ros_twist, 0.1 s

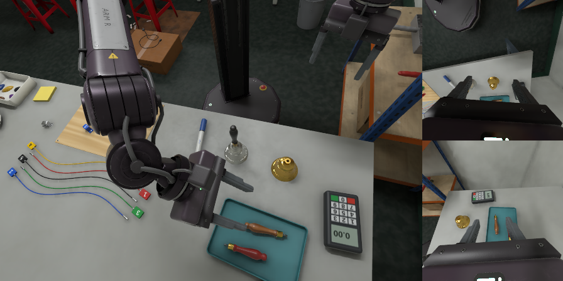R 760 -239 215, 36 61 -71, 86 -51 0, 58. L 531 66 228, 12 -20 -97, 79 61 -3, 92. Camera 837 -256 618, -49 0 -87, 27 95 -15

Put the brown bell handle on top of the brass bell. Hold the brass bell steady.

right_twist: {linear: {x: 0.038, y: 0.013, z: -0.058}, angular: {x: 0.00, y: 0.00, z: 0.00}}
right_gripper: {position: 0.044}
left_twist: {linear: {x: 0.052, y: -0.055, z: -0.024}, angular: {x: -0.12, y: -0.69, z: -1.83}}
left_gripper: {position: 0.092}
